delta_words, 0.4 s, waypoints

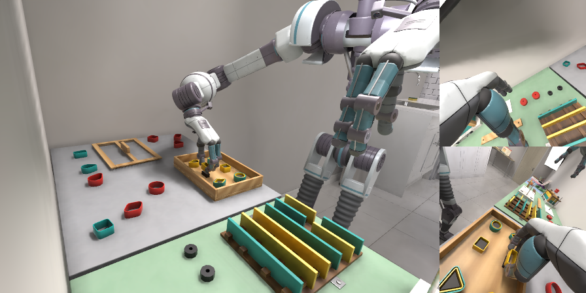R -22 356 793, 0 100 0, 59 0 -80, 35, tips 22 29 153, 34 84 155, 9 85 155. L 228 83 344, 0 100 0, 78 0 63, 119, tips 22 14 152, 30 -130 154, 6 -130 154. Base. Camera 416, 2 34 94, 100 -7 0

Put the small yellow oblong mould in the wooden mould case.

R down 18 tipaway 0 close 15t500506499i500496499m500496499 L right 0
